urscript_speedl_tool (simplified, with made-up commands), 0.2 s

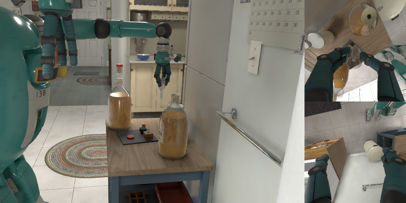R -174 84 529, 0 100 -1, -6 1 100, 126, tips 0 -75 146, 12 74 147, -12 74 147. L 54 274 1256, 1 100 1, -50 1 -87, 22, tips 0 19 144, 12 -19 146, -12 -20 146. Base. Camera 1238, 1 28 96, 100 -3 0

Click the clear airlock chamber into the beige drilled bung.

right: speedl(in_tool([0.000, 0.000, 0.000, 0.00, 0.00, 0.00]), a=5)
right: rq_move(0)
right: set_thumb([0.000, 0.000, 0.000])
right: set_index([0.000, 0.000, 0.000])
right: set_middle([0.000, 0.000, 0.000])
left: speedl(in_tool([0.162, 0.071, -0.137, 0.00, 0.00, 0.00]), a=5)
left: rq_move(240)
left: set_thumb([0.000, 0.000, 0.000])
left: set_index([0.000, 0.000, 0.000])
left: set_middle([0.000, 0.000, 0.000])
set_base([0.000, 0.000, 0.00])
